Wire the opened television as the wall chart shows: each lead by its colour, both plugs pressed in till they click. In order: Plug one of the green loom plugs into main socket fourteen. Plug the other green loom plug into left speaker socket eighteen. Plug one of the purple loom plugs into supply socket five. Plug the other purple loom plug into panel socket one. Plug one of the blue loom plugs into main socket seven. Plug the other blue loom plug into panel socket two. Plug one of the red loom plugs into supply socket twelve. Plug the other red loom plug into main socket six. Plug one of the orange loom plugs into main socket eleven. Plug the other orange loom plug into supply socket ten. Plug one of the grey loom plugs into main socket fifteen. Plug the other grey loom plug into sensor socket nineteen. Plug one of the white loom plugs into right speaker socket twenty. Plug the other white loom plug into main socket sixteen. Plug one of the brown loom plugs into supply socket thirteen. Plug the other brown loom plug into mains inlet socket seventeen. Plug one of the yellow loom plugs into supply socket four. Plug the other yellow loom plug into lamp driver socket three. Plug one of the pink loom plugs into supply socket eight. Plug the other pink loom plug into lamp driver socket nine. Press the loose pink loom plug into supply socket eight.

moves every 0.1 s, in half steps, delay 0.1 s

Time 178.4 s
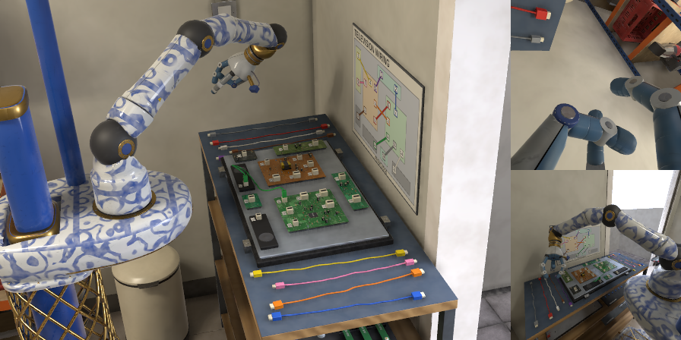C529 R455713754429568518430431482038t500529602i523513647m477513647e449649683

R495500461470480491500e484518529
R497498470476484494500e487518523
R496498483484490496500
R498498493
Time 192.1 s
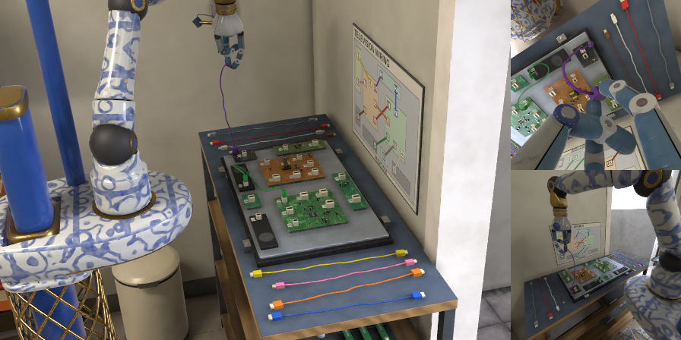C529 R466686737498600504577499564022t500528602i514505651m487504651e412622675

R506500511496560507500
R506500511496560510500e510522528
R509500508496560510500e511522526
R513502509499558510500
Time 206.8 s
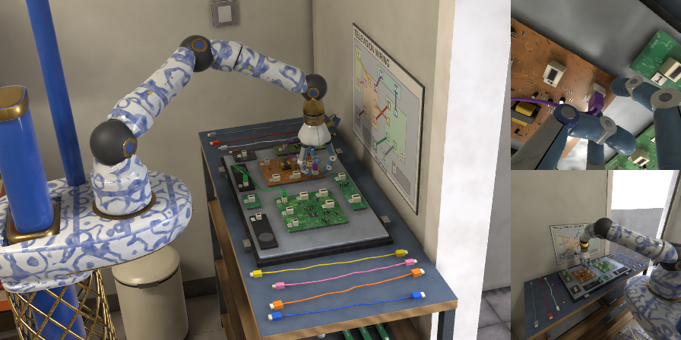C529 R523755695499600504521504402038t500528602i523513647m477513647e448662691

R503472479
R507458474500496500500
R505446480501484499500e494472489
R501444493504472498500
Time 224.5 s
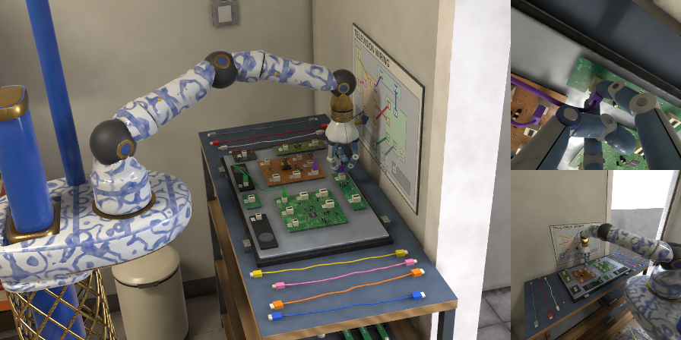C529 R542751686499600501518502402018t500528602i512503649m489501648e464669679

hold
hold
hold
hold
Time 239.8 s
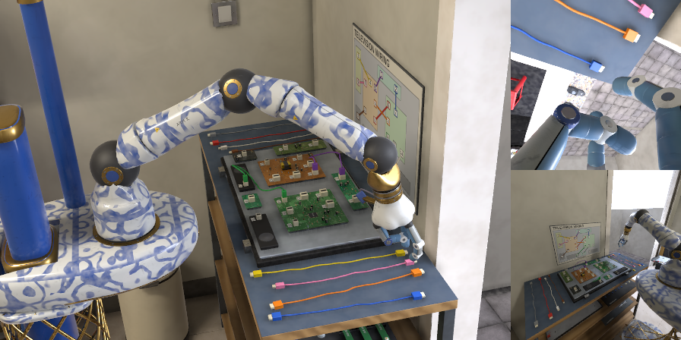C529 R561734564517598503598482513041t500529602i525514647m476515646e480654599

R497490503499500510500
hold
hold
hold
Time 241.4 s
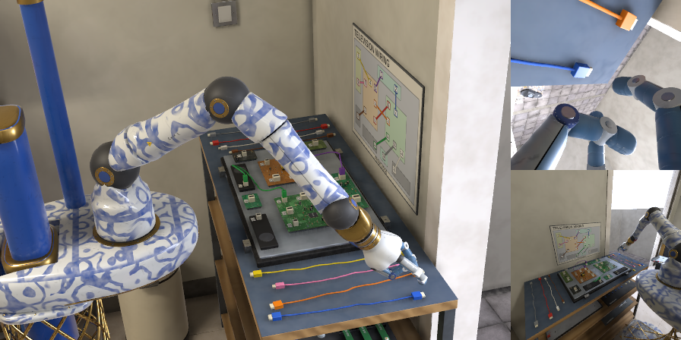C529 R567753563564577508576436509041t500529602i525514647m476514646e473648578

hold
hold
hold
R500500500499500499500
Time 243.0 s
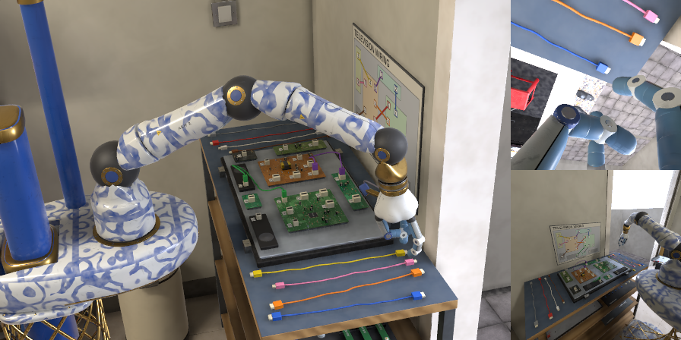C529 R561733564513599503598487513041t500528602i525514647m476515646e481655597

hold
hold
R503506500501500496500
R504516498502500489500
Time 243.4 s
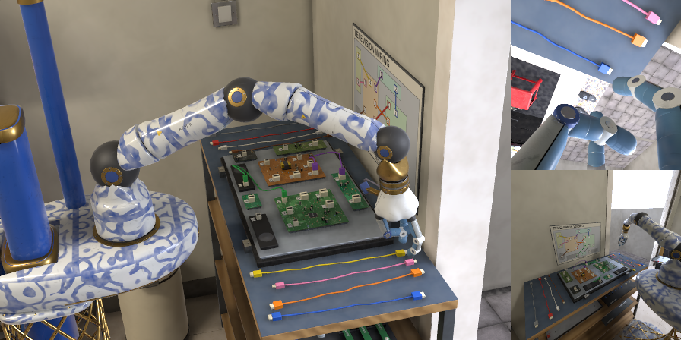C529 R561733564512599502598488513041t500529602i525514647m476515646e481656597

R508528497503500476500
R511542497506500464500
R513556495507500454500
R514562494506500449500e478470456
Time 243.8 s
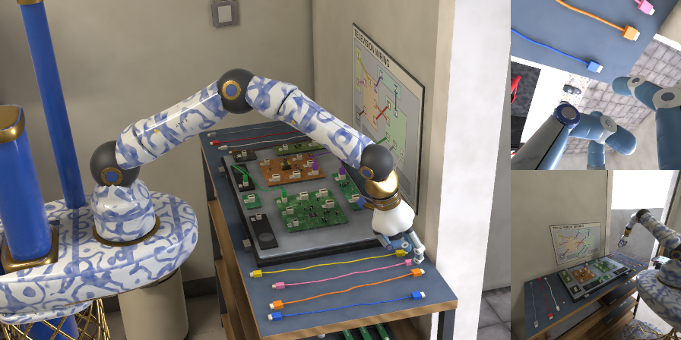C529 R564741564532595506594467512041t500528602i525514647m476515646e478651597

R512558492505500450500e478482429
R508550494504500457500e476494402
R505534494503500470500e477504403
R504518496502502483500e483508427
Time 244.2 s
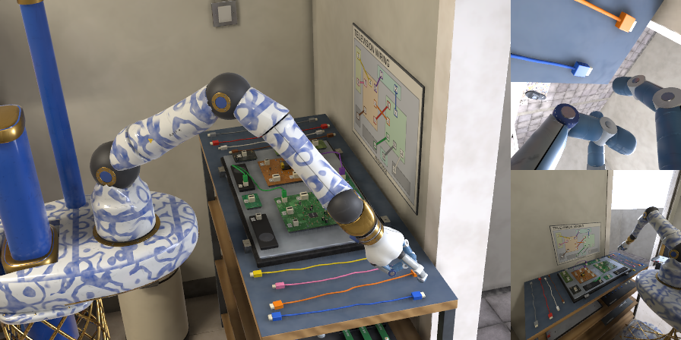C529 R567752563560579508579439510041t500529602i525514647m476514646e474647583

R501508499
hold
hold
hold
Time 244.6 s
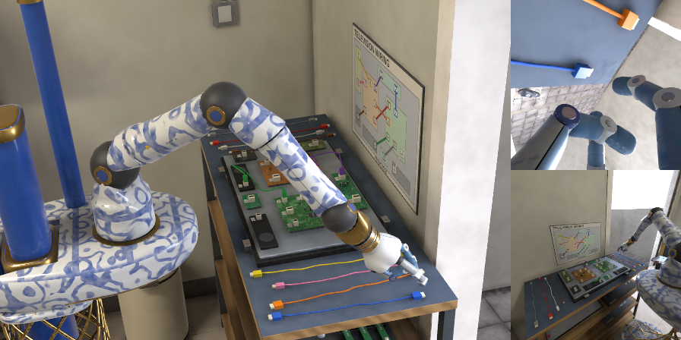C529 R567754563564576508576435509041t500529602i525514647m476514646e472648574

hold
hold
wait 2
R500492500499498504500
R496482502498498511500
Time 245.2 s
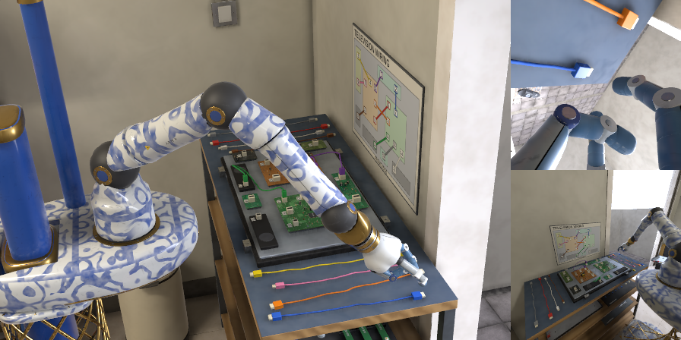C529 R567753562563577509576436510041t500529602i525514647m476514646e472648575

R493468505498500523500
R490456505496500534500
R486442506493500546500
R485434505492502553500
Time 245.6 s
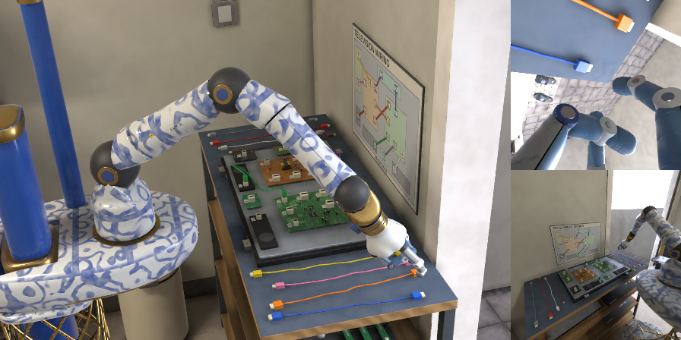C529 R565744563544589508589455512041t500529602i525514647m476515646e476647593

R485440505492502550500
R487450505492502541500
R492466503494500530500
R494480503498500520500
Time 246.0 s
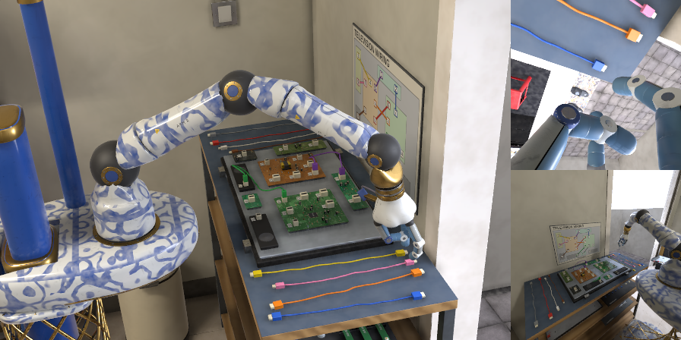C529 R561733564516599503598484513041t500529602i525514647m476515646e480653597

R497492500499500510500
hold
hold
hold
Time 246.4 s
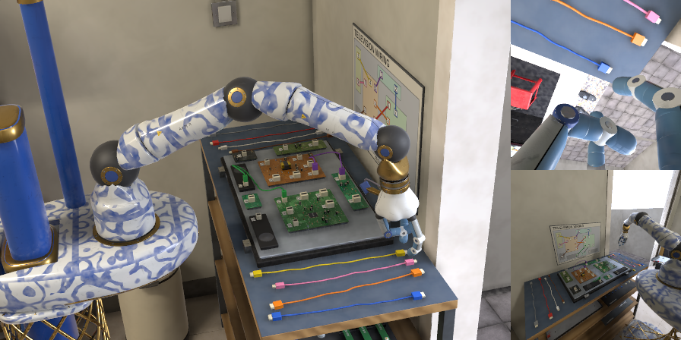C529 R561732564511599502598488513041t500529602i525514647m476515646e481655597

hold
R501506499501500496500
R504516498502500489500
R507530498503500476500
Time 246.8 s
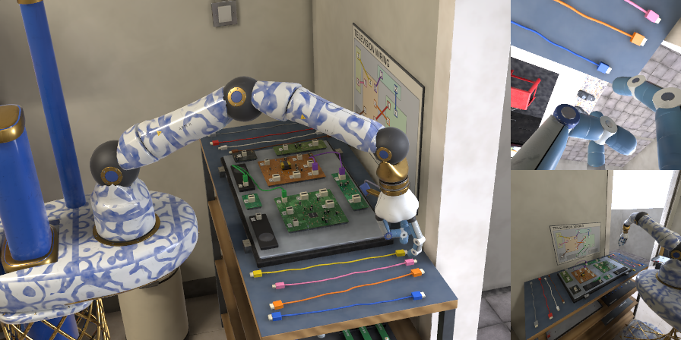C529 R561734564515599503598485513041t500529602i525514647m476515646e480654597

R511542497506500464500
R513554495507500454500
R514562494508500447500
R512560492505500450500e475484423
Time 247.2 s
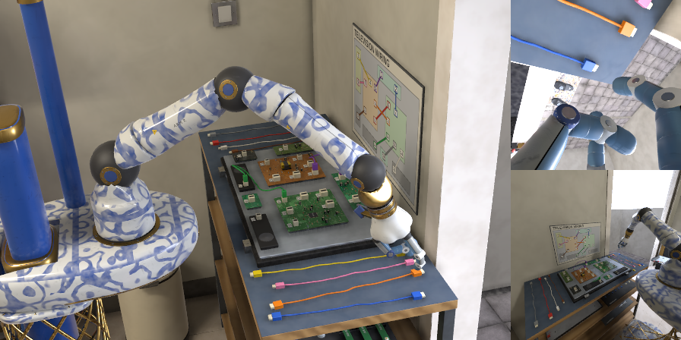C529 R565744564541591507590458512041t500528602i525514647m476514646e477648595

R510548493504500460500
R506536497503500470500
R504518496502500480500
hold
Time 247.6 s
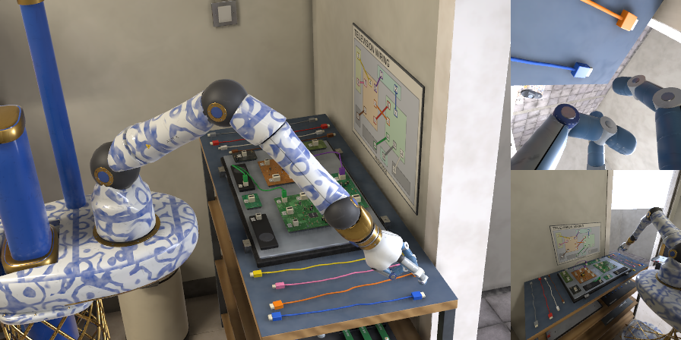C529 R567754563564576509576435510041t500529602i525514647m476514646e471648573

R501500499
hold
hold
hold
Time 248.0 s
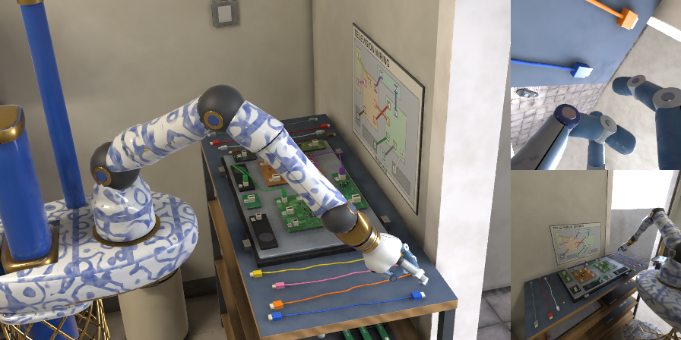C529 R567754562565576509575435510041t500529602i525514647m476514646e471649571

R499500501
hold
hold
hold
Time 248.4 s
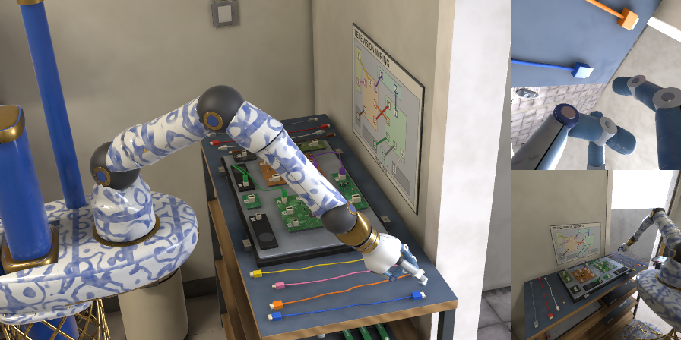C529 R567754562565576509575435510041t500529602i525514647m476514646e471649571

hold
hold
R497510500
R497522500
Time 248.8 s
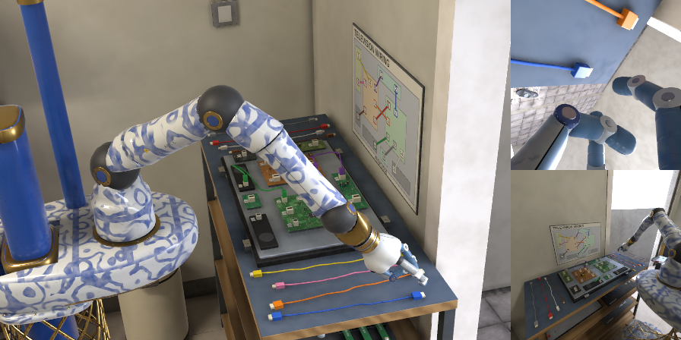C529 R567754563565576509575435510041t500529602i525514647m476514646e471649571

R499534499
R499542499
R500540500501500499500
R500530500
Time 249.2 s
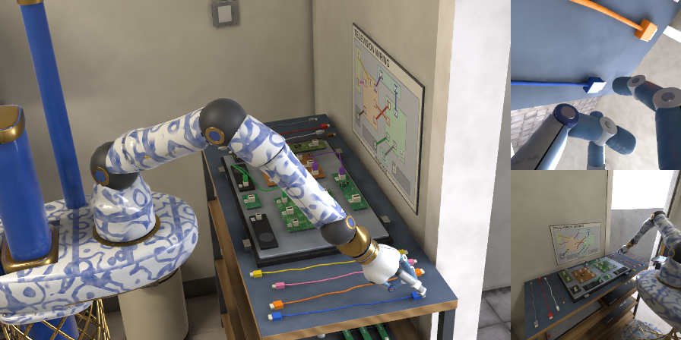C529 R567762562565576509575435510041t500529602i525514647m476514646e471654566

R499520499
R500510500
R500504500
hold
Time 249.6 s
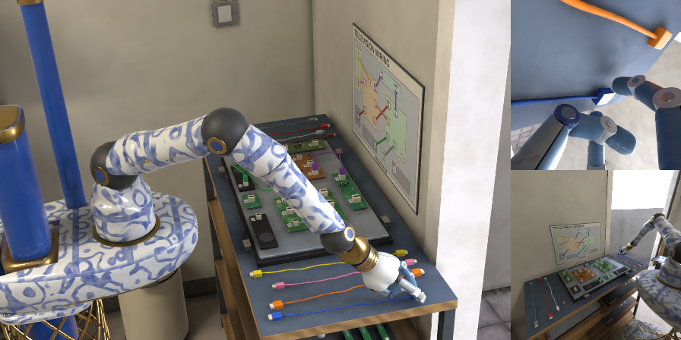C529 R567766563565575510575434509041t500529602i525514647m476514646e472658563

hold
Ri492496500m509495500
Ri492496502m508495502
Ri492496501m508495501
Ri491495500m508495500
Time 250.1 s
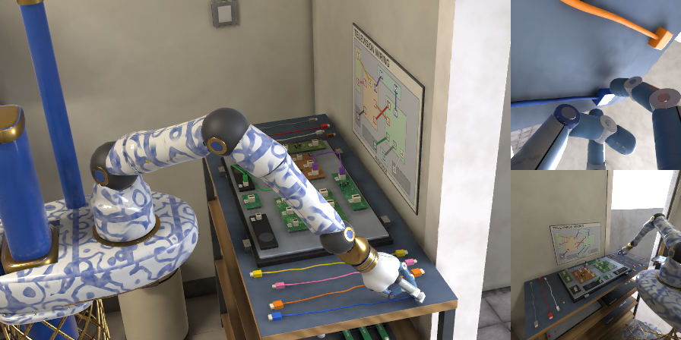C529 R567766563565575510575434509034t500528602i520512647m480512647e472658563

Ri490494498m509494499
Ri490494498m510494498
Ri488493497m510494498
Ri487493496m512494497
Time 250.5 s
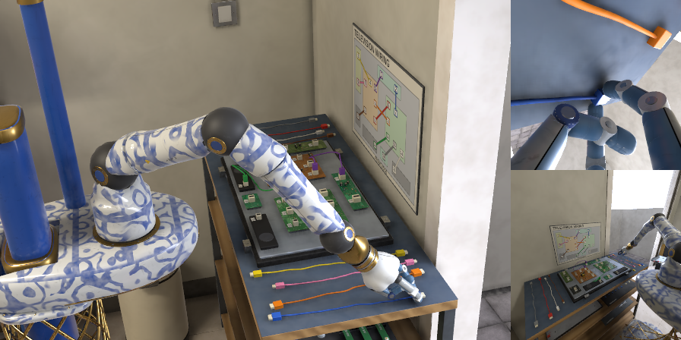C529 R567765562565575510575434509026t500529602i515508649m485508649e472657564

Rm513494496
Ri487495495
Rm513496495
Rm512496495
R500504500
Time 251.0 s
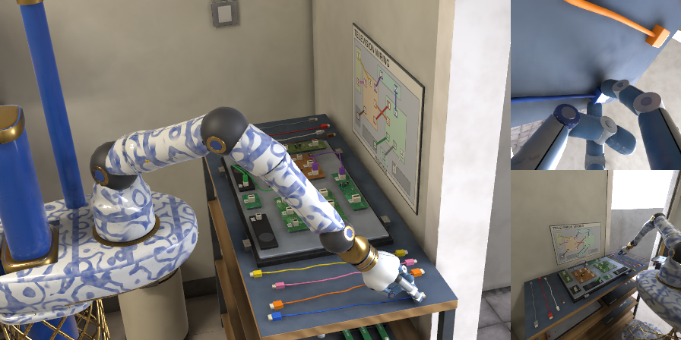C529 R567765562565575510574434509024t500529602i515506650m486506650e472657564

R500492500
R499478501
R499468501e489478500
R499468501
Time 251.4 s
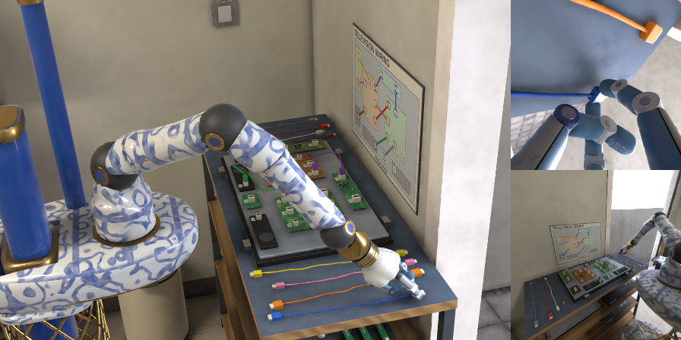C529 R567761563565575510575434509023t500528602i514504650m485505650e470654564

R499482499
R500494500
hold
hold
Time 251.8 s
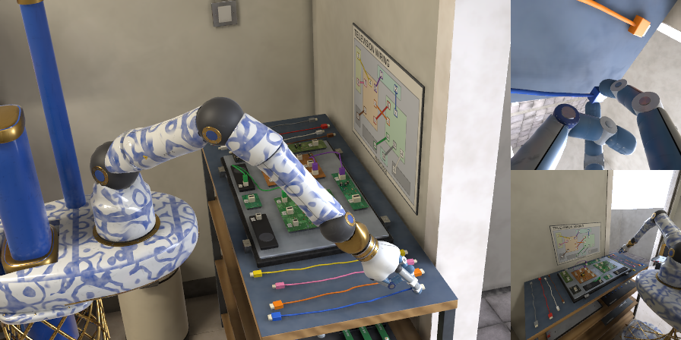C529 R567758562565575510575434509024t500529602i514504650m485505650e470652565

hold
R497494500
R493488499
R487480499499500501500
R482470499499500504500
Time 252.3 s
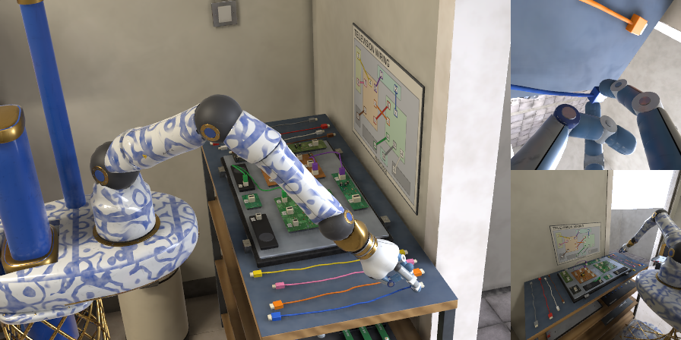C529 R565756562565575509575434510024t500529602i514504650m485505650e469650566

R476458497
R469448496499500504500
R463438493500500506500
R459430495499500507500
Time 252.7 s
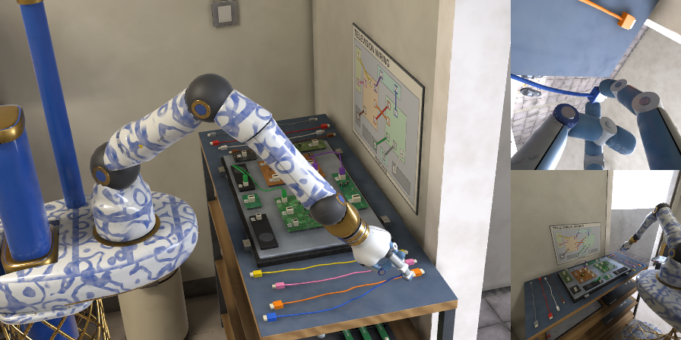C529 R560747561563577509576436510023t500528602i514504650m485505650e466642571

R450418492498500509500
R444408493499500510500
R439398493499500510500
R437396491499500510500
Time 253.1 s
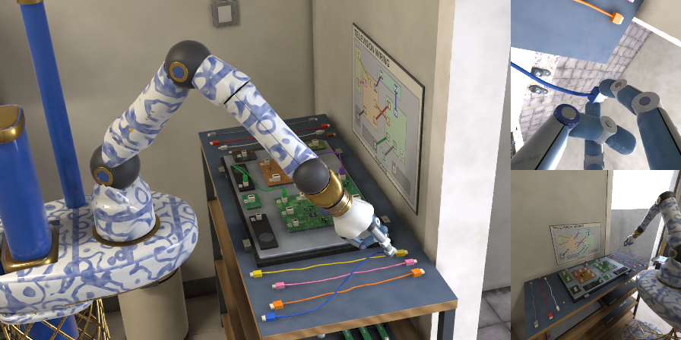C529 R547724560559581508580441511024t500529602i514504650m485505650e452625584

R440398494499498513500
R445402495498494514500
R452412499496488516500
R458422505496484516500
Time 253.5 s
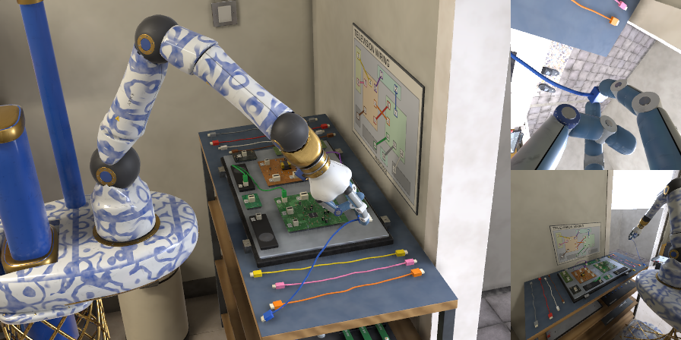C529 R536705559552585508584447514023t500528602i514504650m485504650e441617590

R465434509495480517500
R472442513492474520500
R481454518491468522500
R490466523488464522500
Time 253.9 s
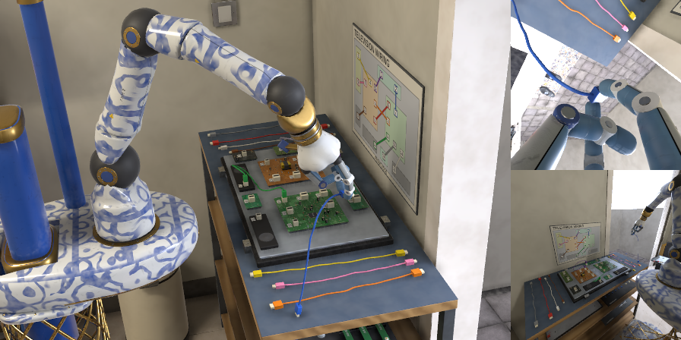C529 R528692561539591512586459531023t500529602i514504650m485504650e435614593

R497478527488460522500
R503486532485454522500
R509496535483450522500
R513502539481448521500
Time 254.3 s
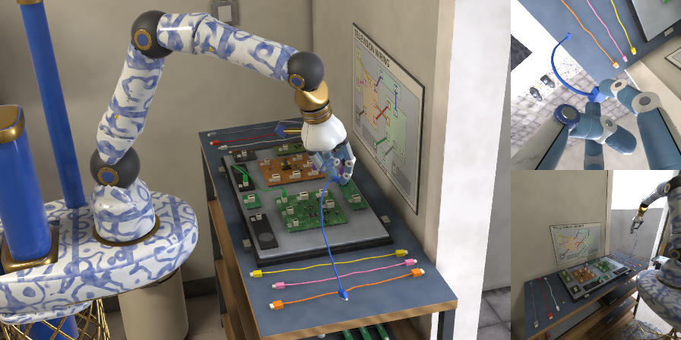C529 R527687568518598510573480565023t500529602i514504650m485504650e441617594

R513504542480448519500
R512504541478448518500
R512504541475446515500
R510504539475448512500
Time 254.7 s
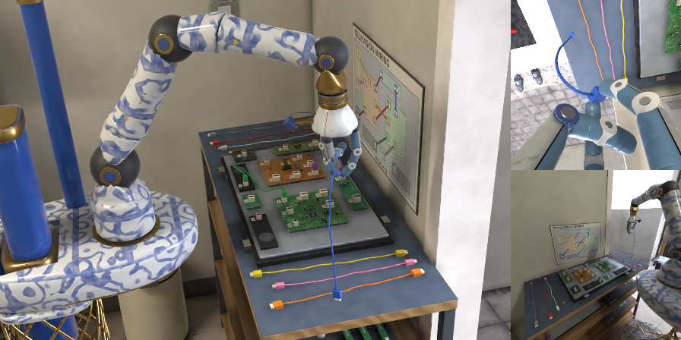C529 R529688576504600500546498589023t500529602i514504650m485504650e447619596

R510504539475452510500
R509504535476456508500
R507504534479458505500e499500531
R507504528480464504500
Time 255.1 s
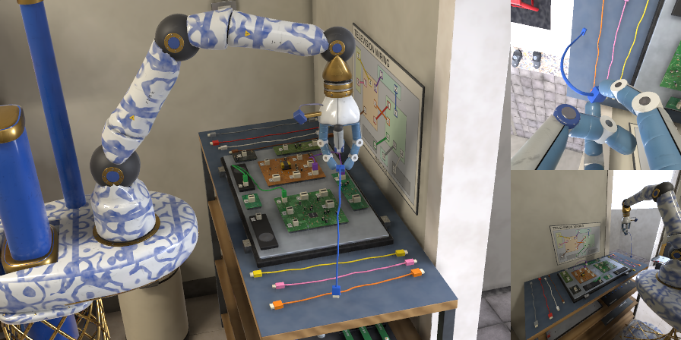C529 R531689584501598482511518598023t500529602i514504650m485504650e450621602

R504502522482470502500
R504502520486474501500
R504500517489480500500
R502500513492484500500
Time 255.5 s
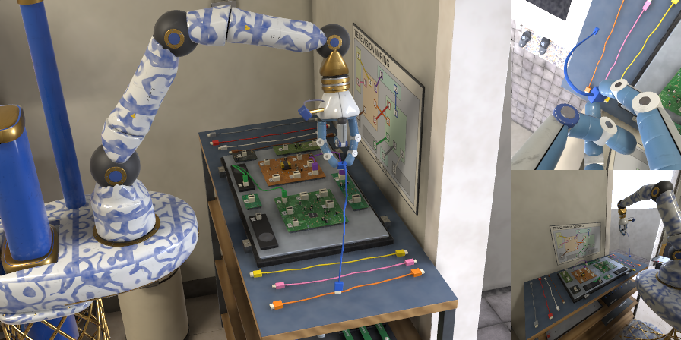C529 R532690589505595470487531594023t500528602i514504650m485504650e448620608

R500502508494488500500
R500500506496492499500
hold
hold
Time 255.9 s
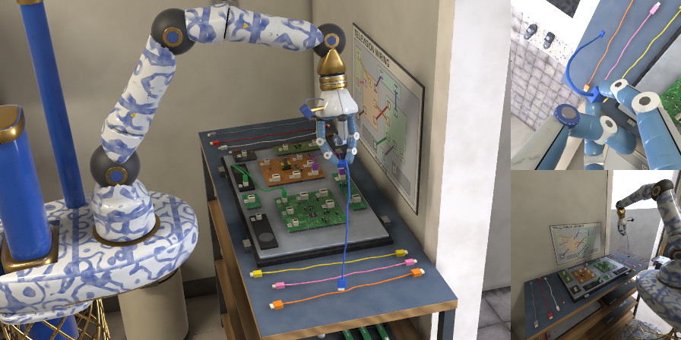C529 R532690590508594467481534592023t500529602i514504650m485504650e447620608

hold
hold
R500500500
R502504504
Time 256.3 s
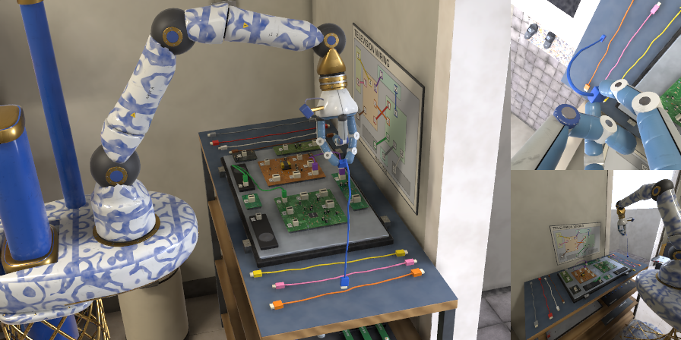C529 R532690590508594467481534592023t500528602i514504650m485504650e447620608

R505510513
R507520525499500501500
R510528536497500500500
R512534557493500499500
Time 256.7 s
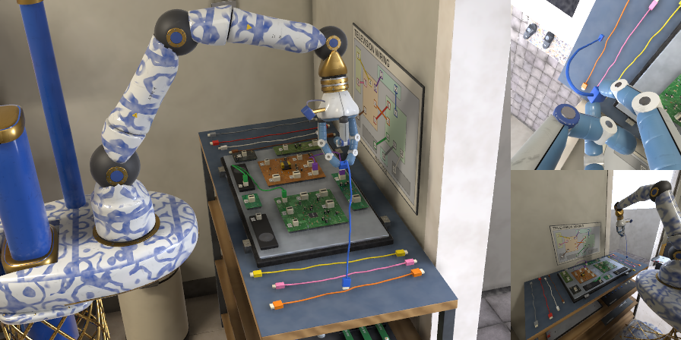C529 R533694594507594466481534592023t500529602i514504650m485504650e448621610

R513540574489500498500
R513544593483500495500
R509548603480500495500
R505552610476500494500
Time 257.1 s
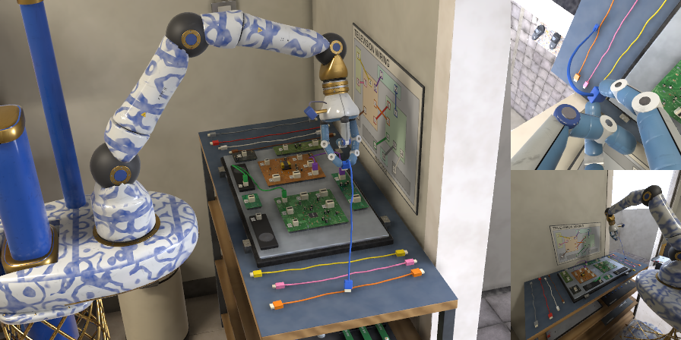C529 R536703612509590457482544588023t500528602i514504650m485504650e453625619

R505558610473500494500
R505568607473500494500
R506576600473500494500
R504580588476498494500
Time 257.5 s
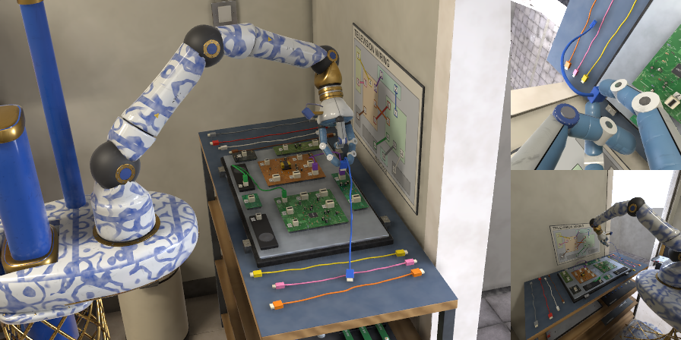C529 R537719638512577438485564576023t500529602i514504650m485504650e461644642

R503582576480498495500
R501580561484500496500
R502574545490500496500
R503560530
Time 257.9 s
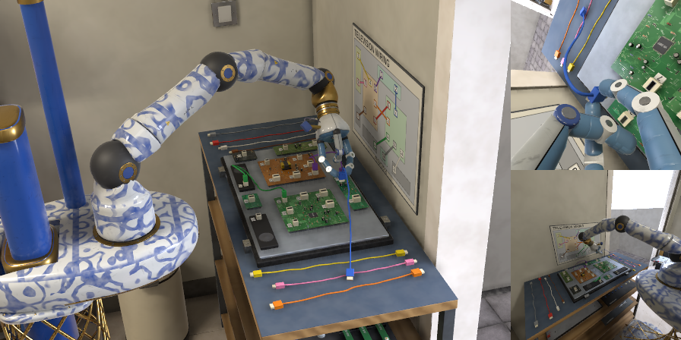C529 R537736651514568428486573567023t500529602i514504650m485504650e465665654

R502542518499498499500
R500526511
R500514506
R500506503
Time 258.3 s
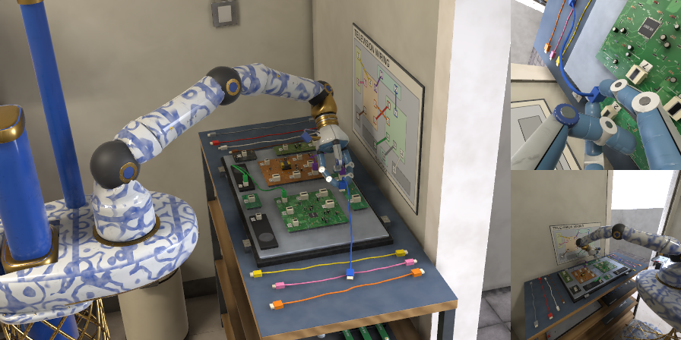C529 R538743654515568428486574566023t500528602i514504650m485504650e466671656

R500502500
hold
hold
hold
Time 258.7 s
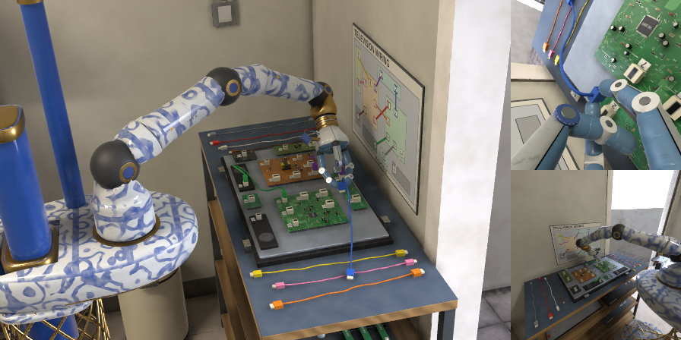C529 R538743654515568428486574566023t500529602i514504650m485504650e466671656

R490502499
R479504500
R466504499497498497500
R457508499498496496500
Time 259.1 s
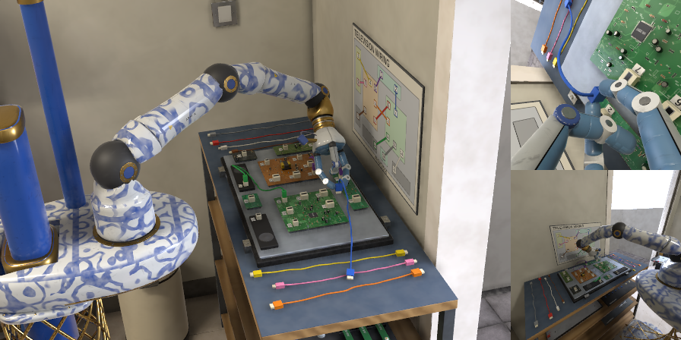C529 R533744654516567428486574566023t500528602i514504650m485504650e463667657

R462512497498496496500
R476512497
R493512496
R501508496
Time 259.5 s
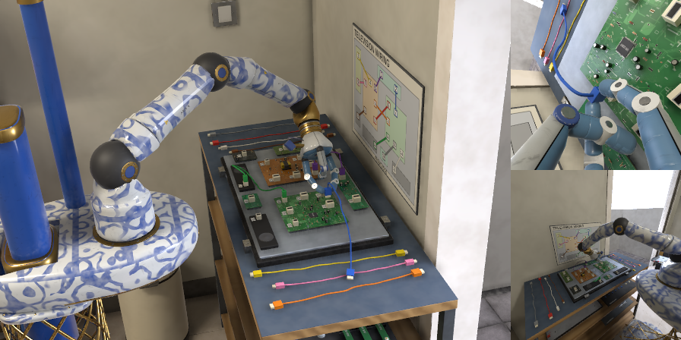C529 R528747654519566427487575565023t500529602i514504650m485504650e459663659

R503504497
hold
hold
R500502500
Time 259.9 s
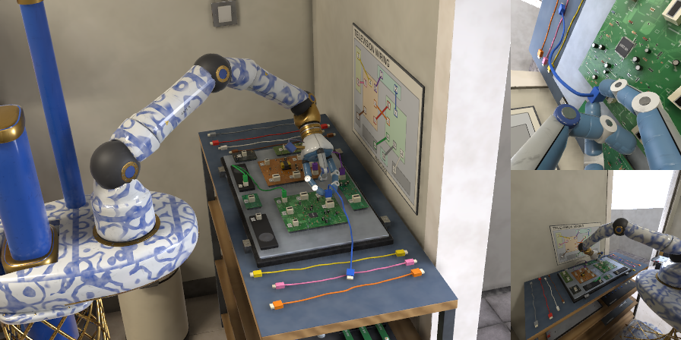C529 R528747653519566427487575565023t500528602i514504650m485504650e460663658

R503506500
R504508498
R504506498
R504504498
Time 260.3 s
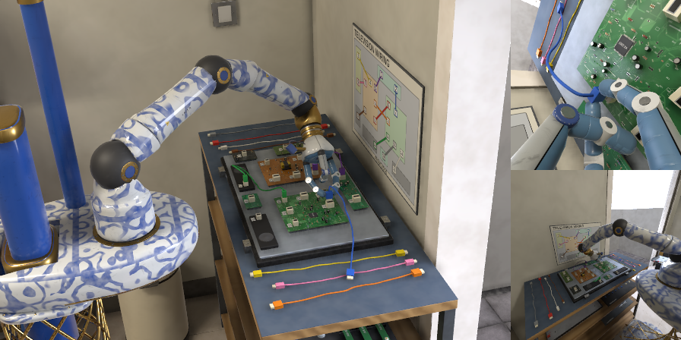C529 R529749653518566427487575565023t500529602i514504650m485504650e461665659

R503504497
R501504499
R500506500
hold
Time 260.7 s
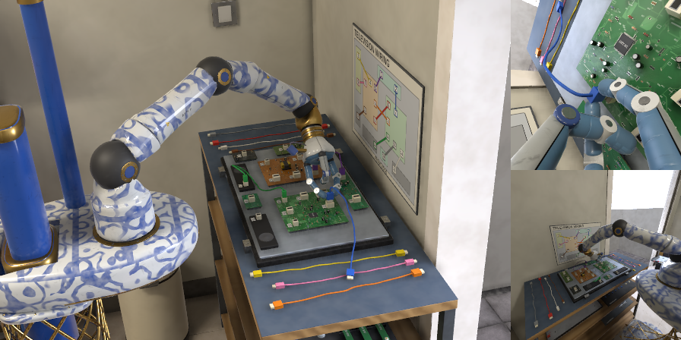C529 R529750653519566427487575565023t500529602i514503649m485504650e461665659

R501504499
R500504497
hold
hold
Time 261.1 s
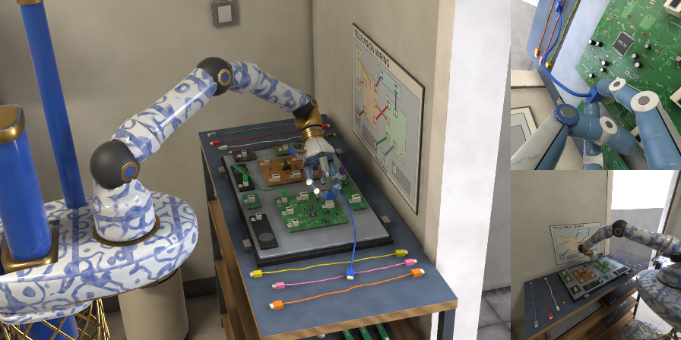C529 R529750653519566427487575565023t500528602i514502649m485503649e461666659

hold
R501502499507500501500
R501502496516500504500
R501500493526500507500
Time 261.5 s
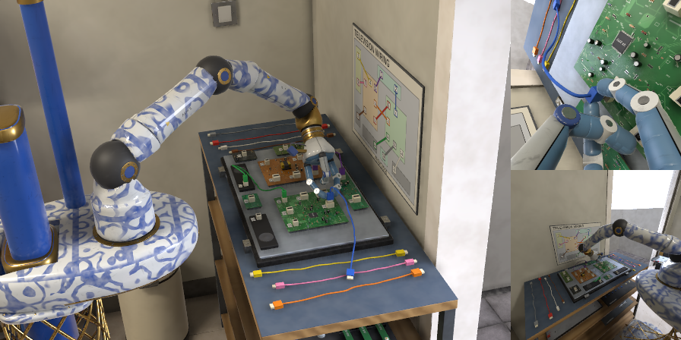C529 R529750653518570431486571569023t500529602i514502649m485503649e461663657

R501500493534500510500e507448460
R500502492540502512500
R500502492543502512500
R501504490544500514500
